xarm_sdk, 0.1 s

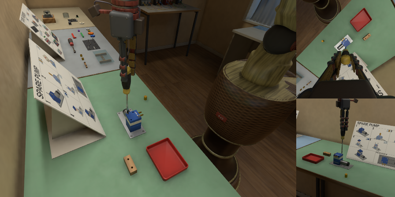R 651 -152 265, 1 -1 -100, 67 74 0, 31. Camera 835 240 533, -44 -62 -66, -85 53 6
arm.set_servo_cartesian([651.4, -151.7, 265.4, -179.9, 0.8, 137.5])
arm.set_gripper_position(199)

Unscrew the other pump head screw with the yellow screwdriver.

arm.set_servo_cartesian([651.2, -152.6, 269.8, -179.6, 1.4, 113.6])
arm.set_gripper_position(1)
